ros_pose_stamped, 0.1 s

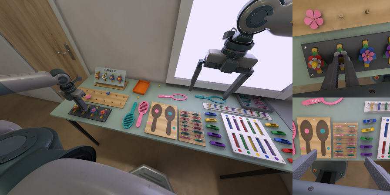R 510 -110 296, 0 0 -100, 0 -100 0, 128. L 353 594 37, 0 0 -100, 14 -99 0, 14. Base. Camera 126 28 594, 63 25 -74, 36 -93 0
right_pose: {position: {x: 0.5097, y: -0.1099, z: 0.2961}, orientation: {x: 1.000, y: 0.000, z: 0.000, w: 0.000}}
right_gripper: {position: 0.1280}
left_pose: {position: {x: 0.3534, y: 0.5938, z: 0.0374}, orientation: {x: -0.997, y: -0.071, z: -0.002, w: 0.001}}
left_gripper: {position: 0.0136}
base: {forward: 0.0000, left: 0.0000, turn_left: 0.000}

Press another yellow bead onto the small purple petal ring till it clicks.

right_pose: {position: {x: 0.5106, y: -0.1088, z: 0.2960}, orientation: {x: 1.000, y: 0.000, z: -0.001, w: 0.000}}
left_pose: {position: {x: 0.3532, y: 0.5938, z: 0.0246}, orientation: {x: -0.997, y: -0.071, z: -0.001, w: 0.000}}
left_gripper: {position: 0.0000}
base: {forward: 0.0000, left: 0.0002, turn_left: 0.000}
